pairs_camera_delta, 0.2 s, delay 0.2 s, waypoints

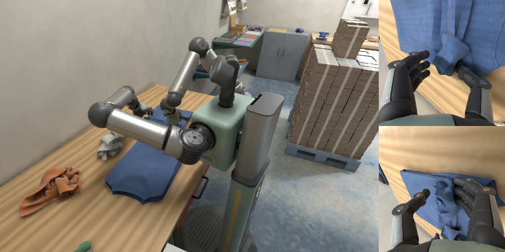R -66 -10 1297, 18 40 90, -28 90 -35, 49, tips 0 -34 145, 23 32 147, 0 32 147, -23 32 147. L -267 -49 1353, 20 38 90, -27 91 -32, 49, tips 0 34 145, 23 -33 147, 0 -32 147, -23 -32 147. Base. Camera 1635, 3 -83 -55

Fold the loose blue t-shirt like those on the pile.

R: position x=-4 y=-2 z=+3 rotation rx=-11.8 ry=-2.9 rz=+3.6 grip=+10 thumb thumb_x=+0 thumb_y=-5 thumb_z=+0 index index_x=+0 index_y=+5 index_z=+0 middle middle_x=+0 middle_y=+5 middle_z=+0 ring ring_x=+0 ring_y=+5 ring_z=+0 | L: position x=+2 y=+0 z=-3 rotation rx=-13.3 ry=-3.3 rz=+4.4 grip=+10 thumb thumb_x=+0 thumb_y=+5 thumb_z=+0 index index_x=+0 index_y=-6 index_z=+0 middle middle_x=+0 middle_y=-5 middle_z=+0 ring ring_x=+0 ring_y=-5 ring_z=+0 | base forward=+0 left=+0 turn_left=+0.0
